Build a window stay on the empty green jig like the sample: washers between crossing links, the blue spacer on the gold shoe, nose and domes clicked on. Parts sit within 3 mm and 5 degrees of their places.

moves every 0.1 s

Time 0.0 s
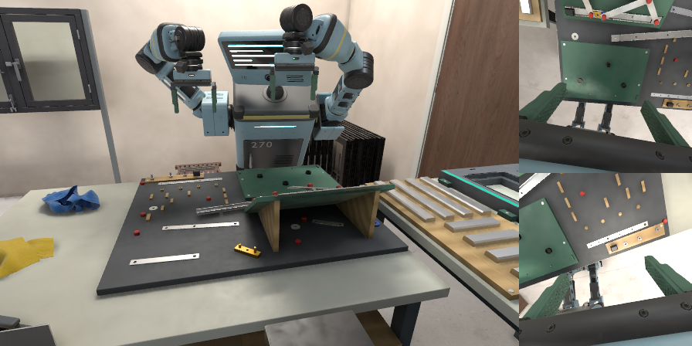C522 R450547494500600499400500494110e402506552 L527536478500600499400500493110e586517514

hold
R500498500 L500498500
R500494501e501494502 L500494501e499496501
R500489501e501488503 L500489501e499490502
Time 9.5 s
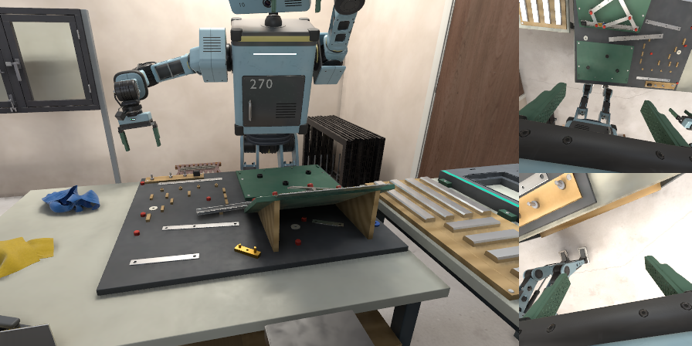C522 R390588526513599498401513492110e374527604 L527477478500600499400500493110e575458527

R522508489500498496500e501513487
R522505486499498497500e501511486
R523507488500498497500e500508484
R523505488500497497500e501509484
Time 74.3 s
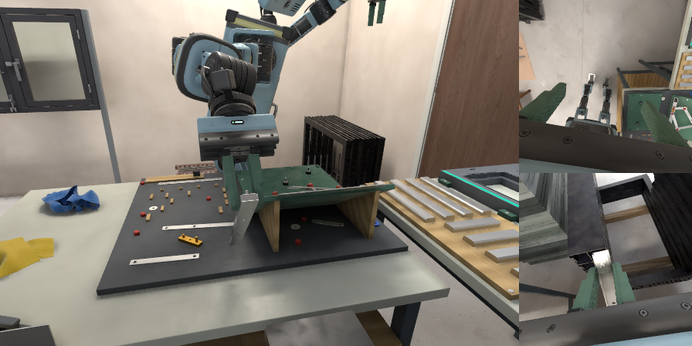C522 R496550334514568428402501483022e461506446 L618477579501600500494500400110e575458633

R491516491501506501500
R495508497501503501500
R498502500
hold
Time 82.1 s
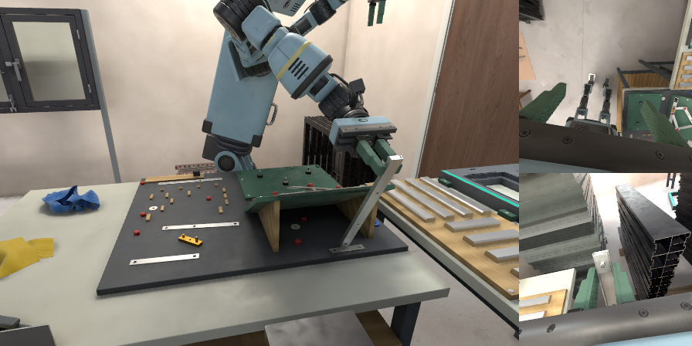C522 R557548366519535408402502480022e491481441 L618478580501600500494500400110e575458633

Re515486504
R500499500e515487504
Re516487504
Re518487505
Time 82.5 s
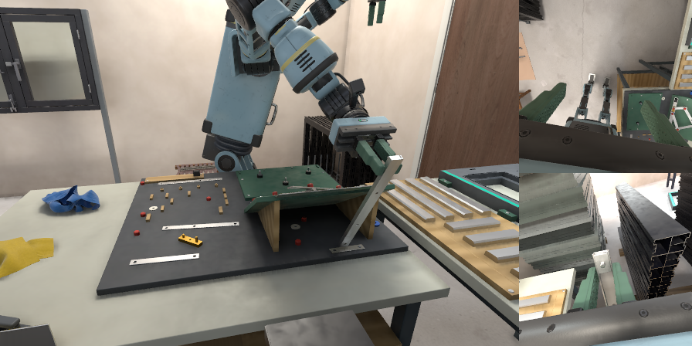C522 R557548366520535408402501480022e498475443 L618477579501600500494500400110e575458633

hold
hold
hold
hold
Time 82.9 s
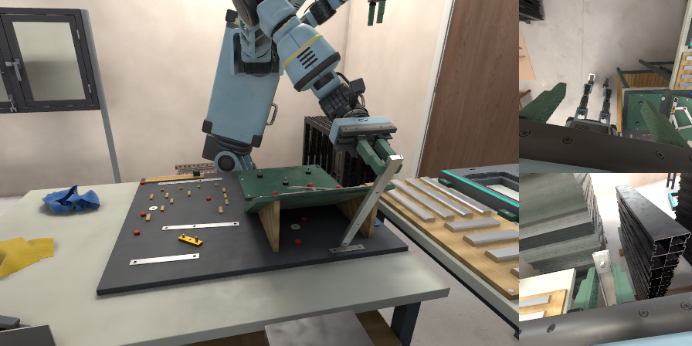C522 R557548366520535408402501480022e500473444 L618477580501600500494500400110e575458633

hold
hold
R500498502
R500495503
R500493504
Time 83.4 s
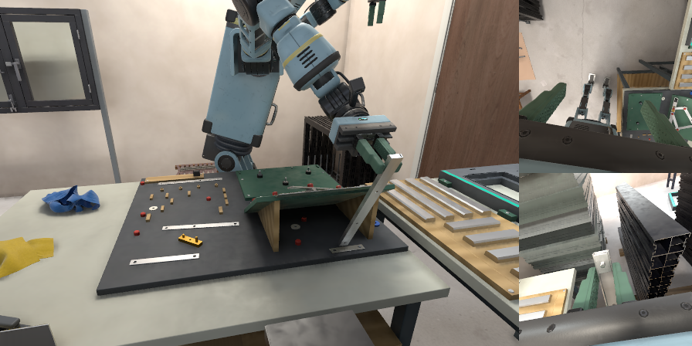C522 R557547367520535408402501480022e500472444 L618477579501600500494500400110e575458633

R499493502500502500500e504492504
R496494491503508501500
R492495480507515501500
R484499480508523500500
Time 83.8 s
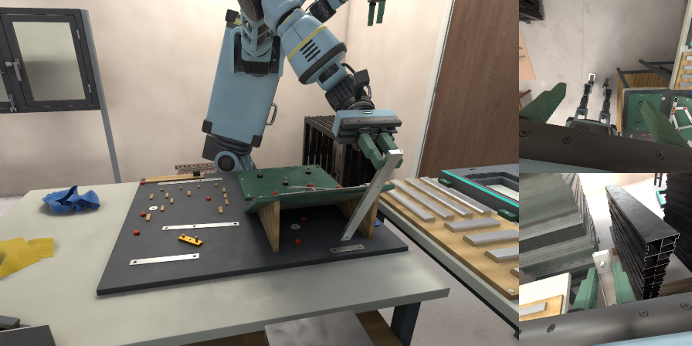C522 R555544363509540409400501491022e503470445 L618477580501600500494500400110e575458633

R476503488506529500500
R472505501503533500500e516514495
R471504511501534500500e515515495
R472503519501534500500e514518494
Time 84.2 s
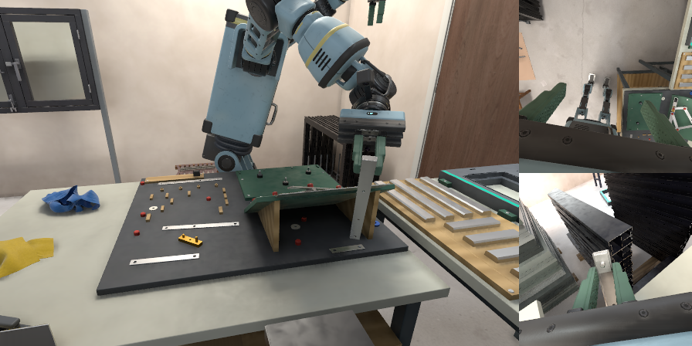C522 R544546362467545417407501537022e510476443 L618477579501600500494500400110e575458633

R475504523500534500500e514519495
R479503526500534500500e517518497
R484502526501533501500
R491503521503528503500
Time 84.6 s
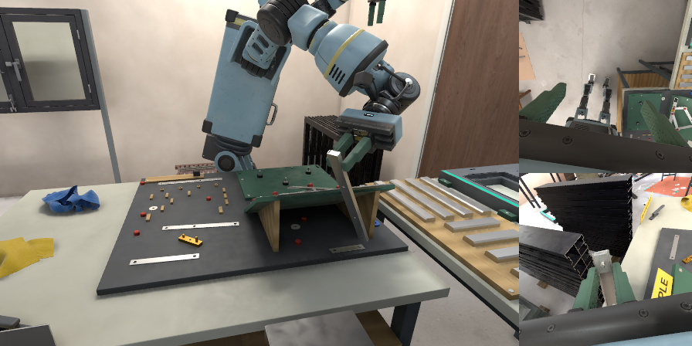C522 R535548373431546444437500577022e517484441 L618478580501600500494500400110e575459633

R497502513505523503500
R500502510506521503500e536519507 Le500500500
R501503511505518502500e534515509
R500502512503515501500e524514506
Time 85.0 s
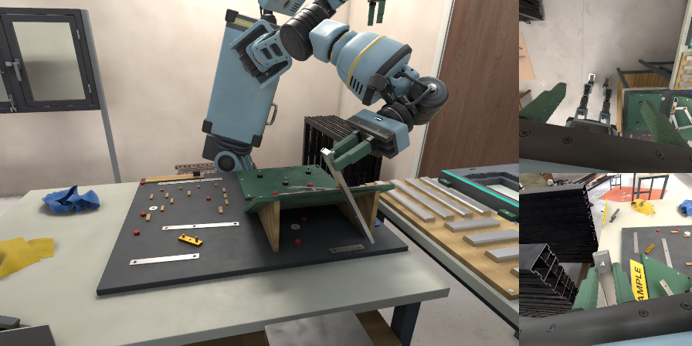C522 R534549379416547473465490593022e530492443 L618477579501600500494500400110e575458633

R499501508501509500500
R499500503500503500500
hold
hold
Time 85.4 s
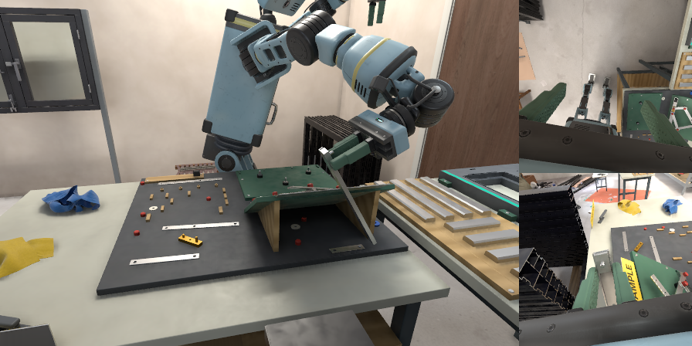C522 R534550381414546480472489595022e533495444 L618477580501600500494500400110e575458633

R501504499
R500508499
R500506500500500502500
R499502500499499503500
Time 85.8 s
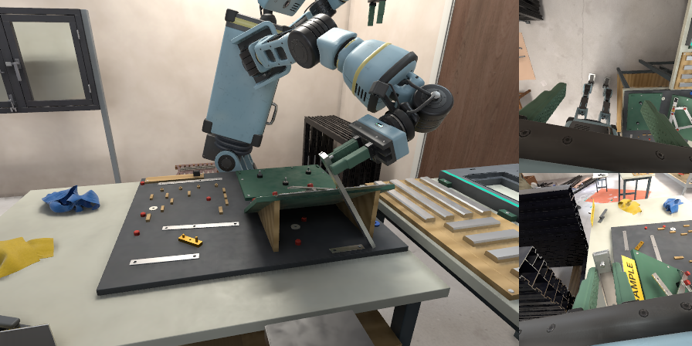C522 R534552380413546480472489595022e534497444 L618477580501600500494500400110e575458633

R495500499499499503500
R488500497
R479500495500500502500
R472500494500500502500
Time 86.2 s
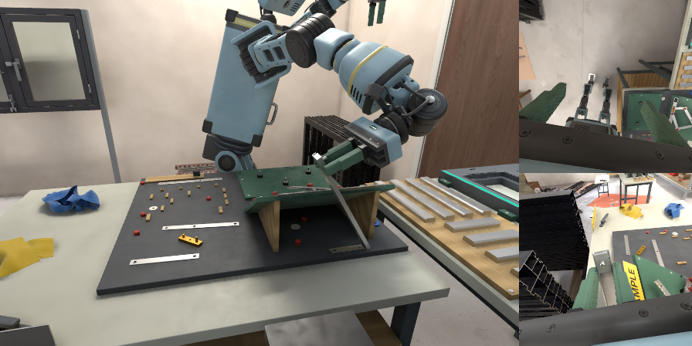C522 R529552379412543479472489595022e531496443 L618477580501600500494500400110e575458633

R468499494499500502500
R468499494499500502500
R469500494499500502500
R469500493500500502500e479496496 Le500501500
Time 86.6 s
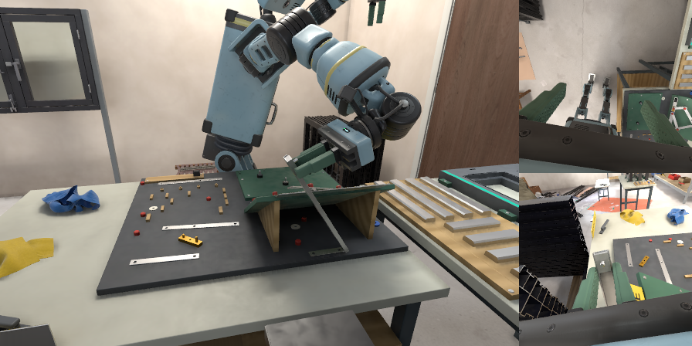C522 R517552377411541479472489595022e520494440 L618477580501600500494500400110e575458633

R469500494500500502500e482494498
R468500496499500502500
R469501499497501500500
R470504504497502497500
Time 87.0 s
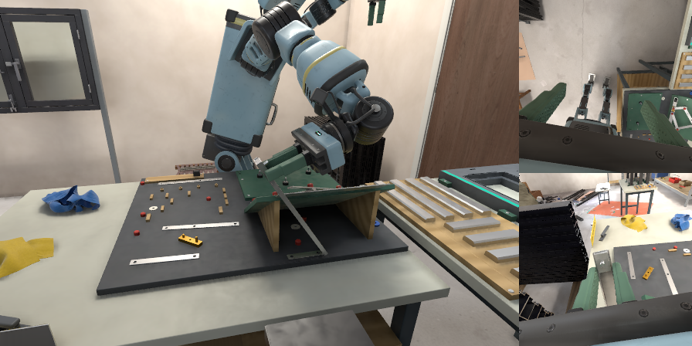C522 R502553375411539478473491596022e511490439 L618477580501600500494500400110e575458633

R472501511495504498500
R473497516493505501500
R472495512493505504500
R471494504495503505500
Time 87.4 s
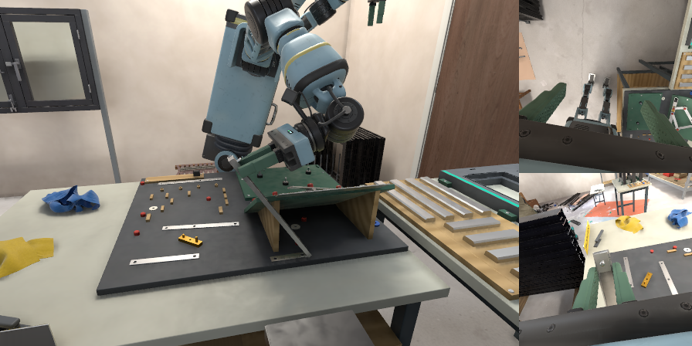C522 R490553380409537480478500598022e508483440 L618477580501600500494500400110e575458633

R470496498498501504500
R469499495
R469500494500500502500
R469499493499500502500
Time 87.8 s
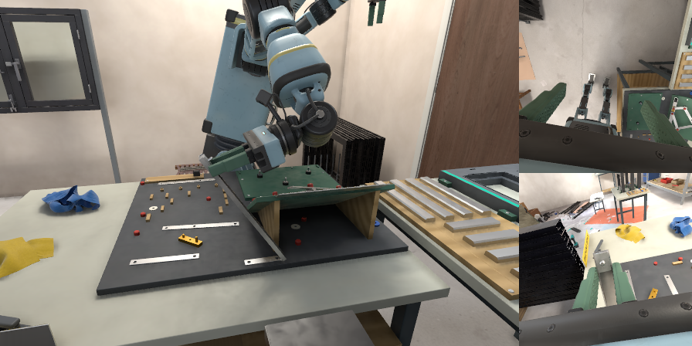C522 R477552378408533481479500598022e505481441 L618477580501600500494500400110e575458633

R469499493499500502500
R469499493499500502500
R469499493500500502500
R469499494500500503500
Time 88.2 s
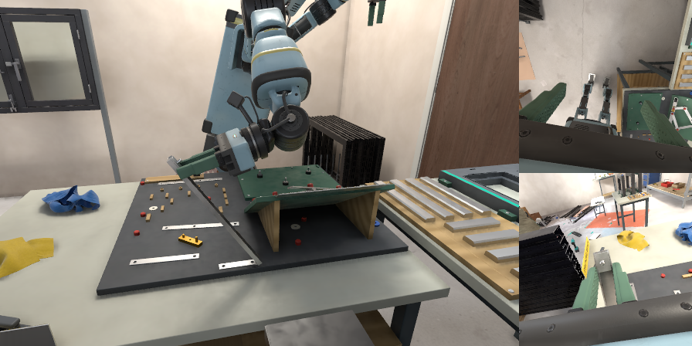C522 R463552375407531480480501598022e503481440 L618477580501600500494500400110e575458633

R469500494
R470500493499500502500
R469499493499500502500
R469499494500500502500
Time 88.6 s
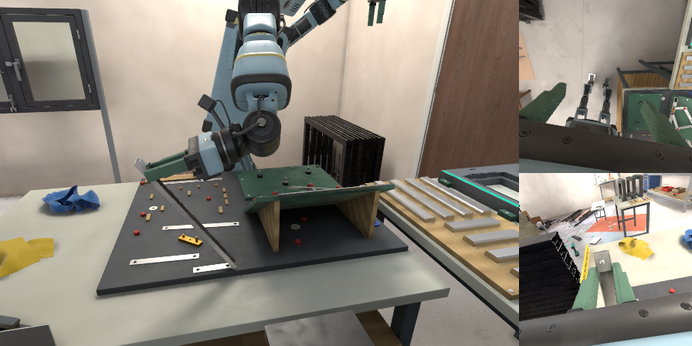C522 R449552373406528480480501598022e501484440 L618477580501600500494500400110e575458633

R469499494500499502500
R471499494499499502500
R476499495
R484500496500500501500
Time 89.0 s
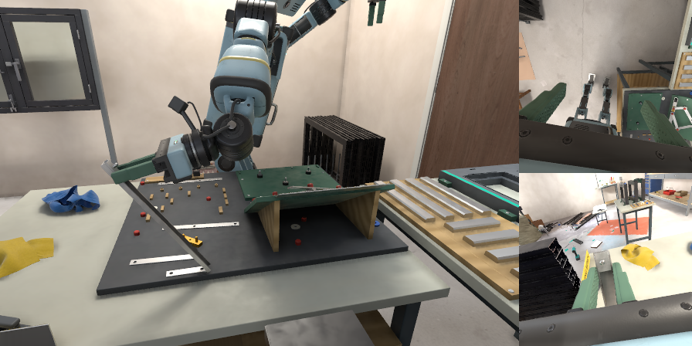C522 R437552370406526480479501598022e499487439 L618477580501600500494500400110e575458633

R492500498
R498499500500500501500
R500499500
hold
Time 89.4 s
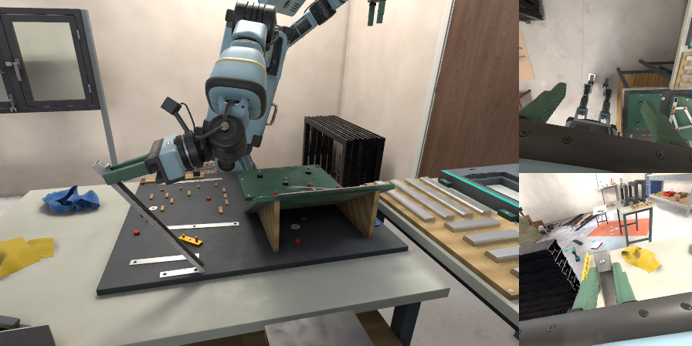C522 R435552370405525480479501598022e499488438 L618477580501600500494500400110e575458633

hold
hold
R500500501500500500508
hold
R500500500501500496500
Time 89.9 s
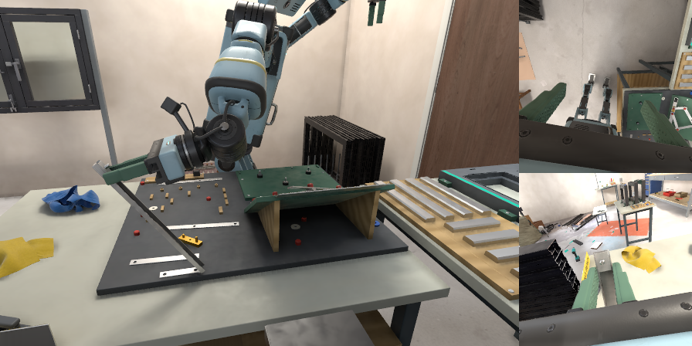C522 R435552370405526480479501598022e499488438 L618477580501600500494500400110e575458633

R500500500502500492500
R500500500502500489500
R500500500503500487500
R501500500503500486500
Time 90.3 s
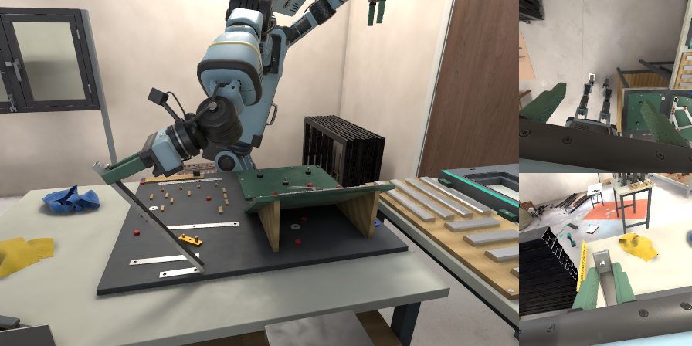C522 R435552370411542481479501598022e497483440 L618477580501600500494500400110e575458633

R501500500503500486500
R501500501502500488500
R500500501502500490500
R500500500
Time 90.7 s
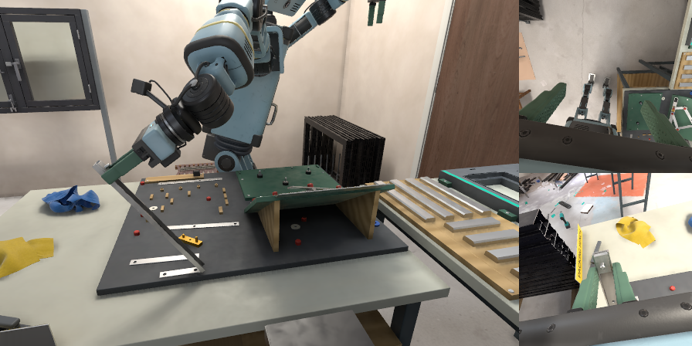C522 R435553370420557483479501598022e492478442 L618477580501600500494500400110e575458633

hold
R501499500500500500500
hold
R500499500500500500490
R501498500
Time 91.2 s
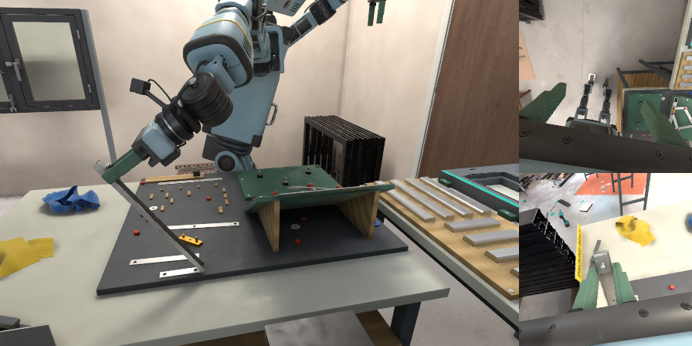C522 R435552370420557483479501598022e492478442 L618477580501600500494500400110e575458633

R502496500
R503493501
R504492500
R505490495500496499500
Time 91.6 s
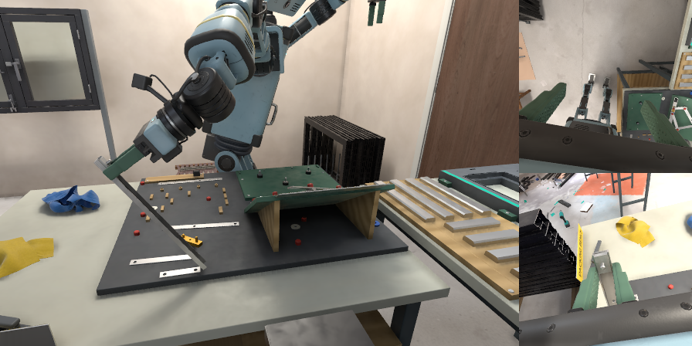C522 R436550370420557483479501598021e492476443 L618477580501600500494500400110e575458633

R506490487500489498500
R512494474501479497500
R519501463502470496500
R528505458502465496500
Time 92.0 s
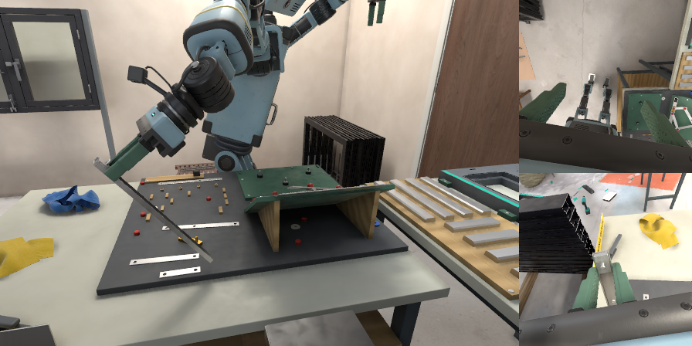C522 R441548359430561462452501588021e490473444 L618477580501600500494500400110e575458633

R535506457503464496500
R543507460504463496500
R548507464504464496500
R549506471503467497500
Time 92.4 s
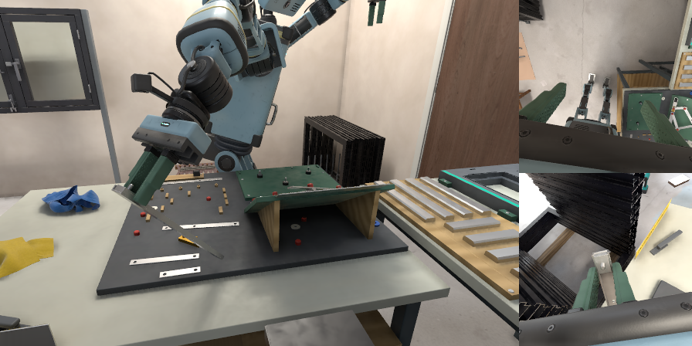C522 R458551342462566436414500551021e483476444 L618477580501600500494500400110e575458633

R547506477503471498500
R549506482504472498500
R553506487504472499500
R553505491504473499500
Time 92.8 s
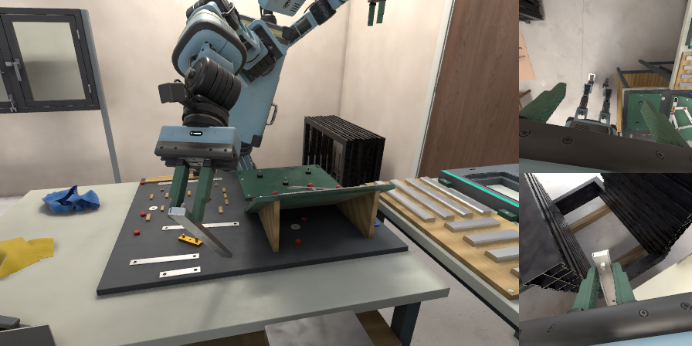C522 R479553334492570429401501511021e474485444 L618477579501600500494500400110e575458633

R544504495503478500500
R536502500502485500500
R540502505501488500500
R549500509500489500500
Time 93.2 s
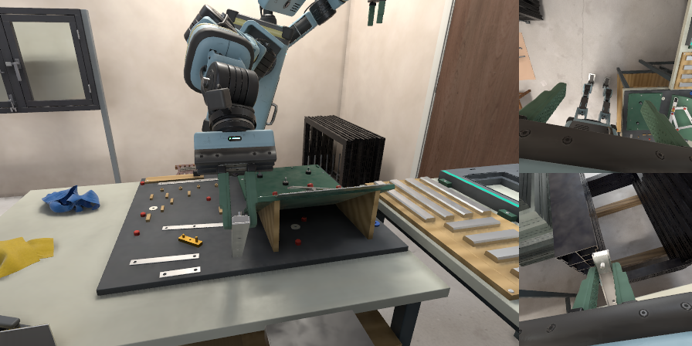C522 R497555333511573432401501486021e473492442 L618477579501600500494500400110e575458633

R554500511500490500500
R554500512500490500500
R553500513500489500500
R552499514501489500500
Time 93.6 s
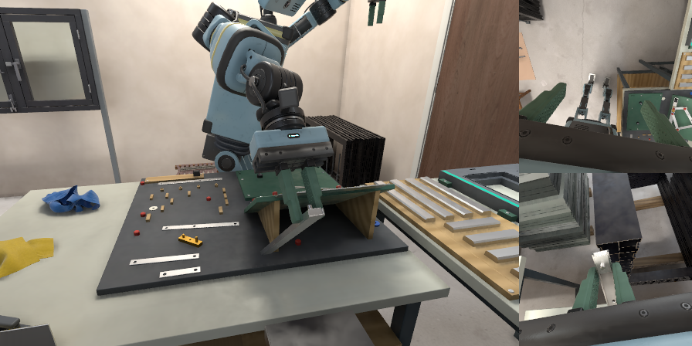C522 R521555338521572434404501470021e478491441 L618477580501600500494500400110e575458633

R552499516501490500500e514499497
R551499519500490500500
R549500523500489500500
R546500528500489499500
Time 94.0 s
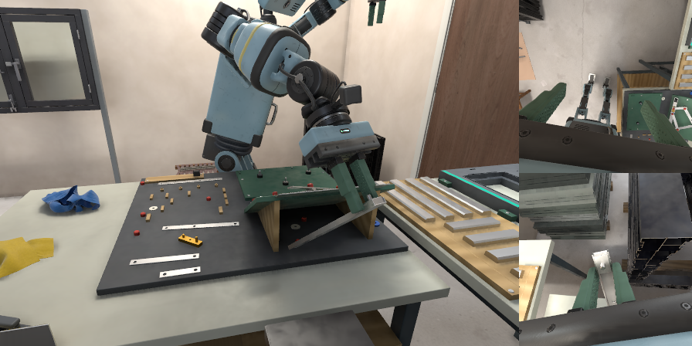C522 R543555345531572438410500456021e484491440 L618477580501600500494500400110e575458633

R536500536500491499500
R524500544501492500500
R509500549502494501500
R496505550503497502500
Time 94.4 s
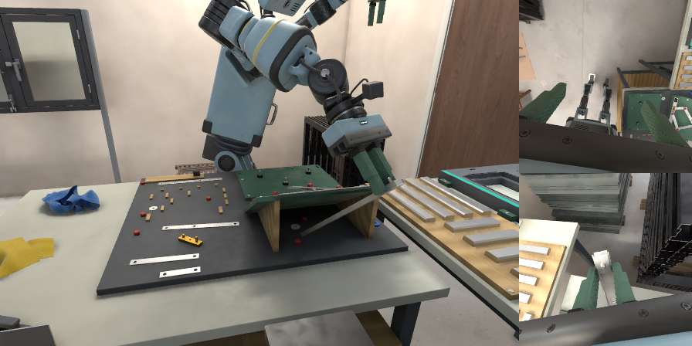C522 R554555363538573443416501446021e481484442 L618477579501600500494500400110e575458633

R491519541508499505500
R492529532512500508500
R493523525509500506500
R493510520504500502500
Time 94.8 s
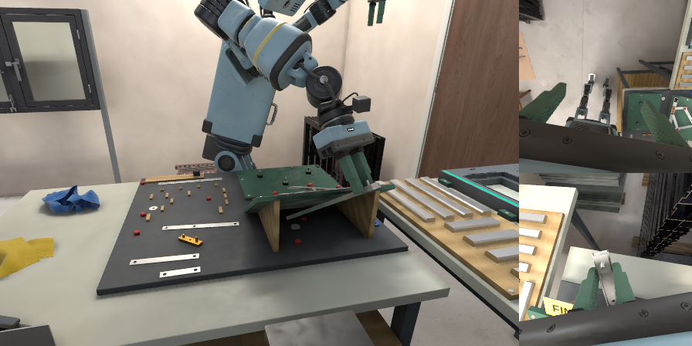C522 R551564378533581452417501445021e480480444 L618477579501600500494500400110e575458633

R494502512
R496500505
hold
hold
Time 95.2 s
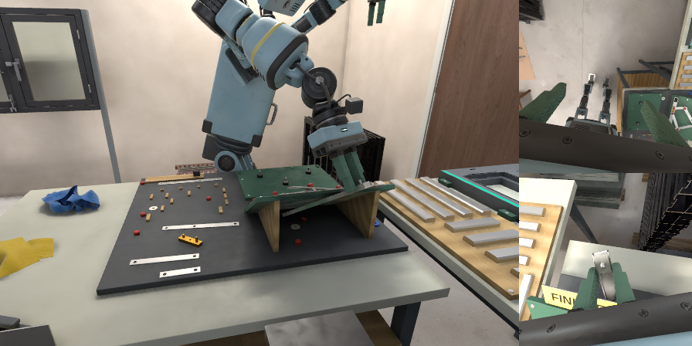C522 R550564381532582453417501445021e478478445 L618477580501600500494500400110e575458633

hold
R501500500500500501507
R503503497
R505507493
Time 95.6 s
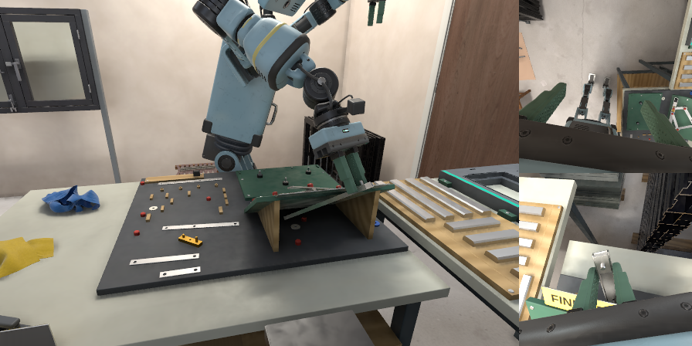C522 R550565380532582453417500445022e479479444 L618477580501600500494500400110e575458633

R505509492500500500500
R504507494499499500500
R502499496497500498500
R501492497495500496500
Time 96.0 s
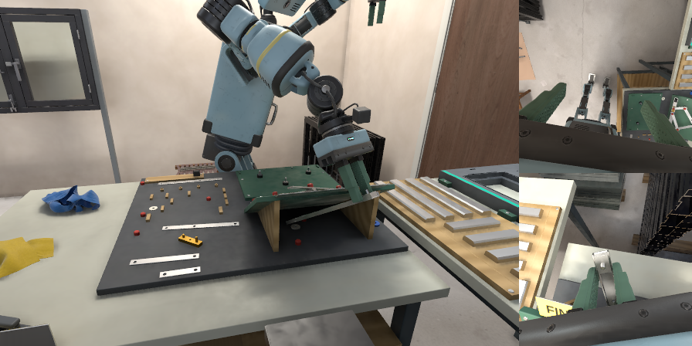C522 R552567378533581451417500445022e481482443 L618477579501600500494500400110e575458633

R506488491493500495500
R511489483493500495500
R512493478495502497500
R508498475498505499500
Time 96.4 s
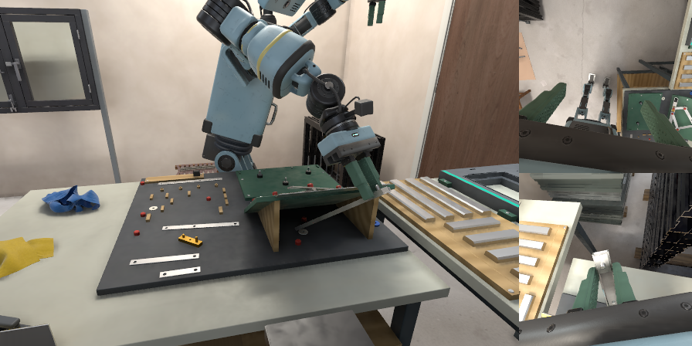C522 R556563371537574444416501445022e482484442 L618477580501600500494500400110e575458633

R496500476499510500500
R484499479500514500500
R478498481500516500500
R476499483500517500500
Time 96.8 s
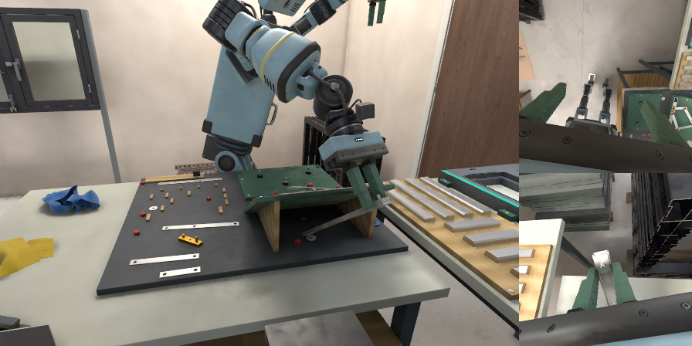C522 R551563362526574438407501462022e484487440 L618477580501600500494500400110e575458633

R475500484500517500500
R475500485500517500500
R474499487500517500500
R473499489500517500500
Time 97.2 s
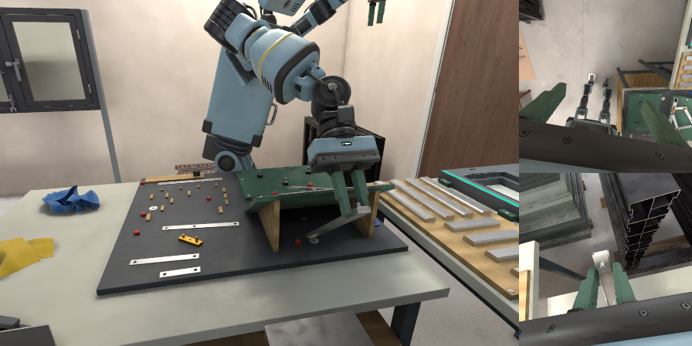C522 R540563355510574433401501487022e485488440 L618477579501600500494500400110e575458633

R472499491500517500500
R472500492500517501500
R472500494500517501500
R472500496500516500500
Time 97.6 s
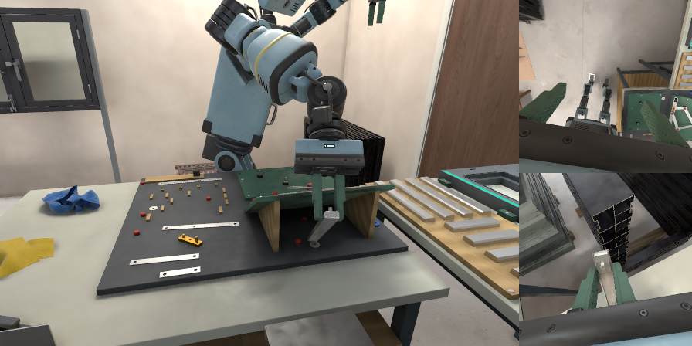C522 R527563352492574433401501512022e486488440 L618477580501600500494500400110e575458633

R471499498500516500500
R470499499500517500500
R471499501500517500500
R472499503500517500500
